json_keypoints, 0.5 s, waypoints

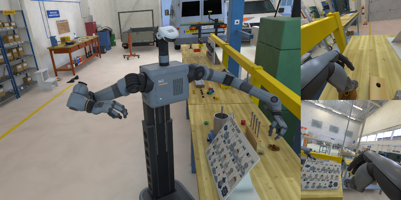R 330 -382 474, 11 66 -74, 71 47 52, 24, tips 17 26 124, 25 67 125, 6 67 125, -13 40 66. L 443 572 113, -4 -44 -90, -100 -3 6, 17, tips 17 -23 124, 26 -69 125, 6 -44 75, -13 -40 67. Base. Camera 1263 -622 933, -85 36 -38, 41 91 -7
{"right": {"points": [317.6, -461.6, 562.8, 314.7, -392.5, 462.2, 346.2, -371.8, 485.3], "thumb": [17.1, 26.5, 123.5], "index": [25.3, 67.2, 124.9], "middle": [5.6, 67.1, 124.5], "ring": [-13.1, 40.0, 66.4]}, "left": {"points": [447.9, 624.6, 220.4, 424.6, 571.4, 113.7, 461.8, 572.7, 111.5], "thumb": [16.9, -22.9, 123.9], "index": [25.6, -69.5, 125.3], "middle": [5.6, -43.8, 74.6], "ring": [-13.1, -39.8, 66.7]}, "base": [0.0, 0.0, 0.000]}

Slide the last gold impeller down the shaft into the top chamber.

{"right": {"points": [318.1, -461.8, 562.6, 315.0, -392.7, 462.0, 346.7, -372.0, 485.1], "thumb": [17.1, 26.4, 123.5], "index": [25.1, 68.0, 124.8], "middle": [5.6, 67.7, 124.5], "ring": [-13.1, 40.0, 66.5]}, "left": {"points": [420.1, 701.6, 168.7, 406.3, 644.8, 62.3, 442.0, 652.7, 59.8], "thumb": [17.0, -23.0, 123.9], "index": [25.7, -69.6, 125.3], "middle": [5.6, -43.7, 74.5], "ring": [-13.1, -39.7, 66.7]}}
